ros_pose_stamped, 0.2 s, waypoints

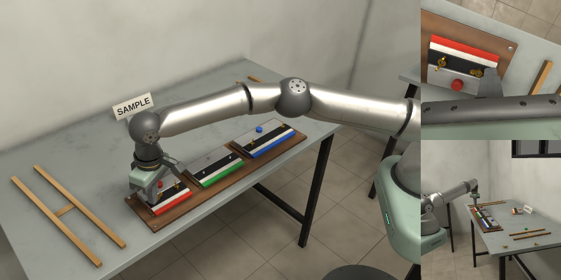R 742 177 61, 3 1 -100, 27 96 2, 0. Camera 481 813 768, 13 -78 -61, -99 -17 0
pose: {position: {x: 0.7419, y: 0.1766, z: 0.0615}, orientation: {x: 0.138, y: 0.990, z: 0.006, w: 0.012}}
gripper: {position: 0.0000}

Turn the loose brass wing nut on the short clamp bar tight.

pose: {position: {x: 0.7588, y: 0.1633, z: 0.0614}, orientation: {x: 0.138, y: 0.990, z: 0.014, w: 0.037}}
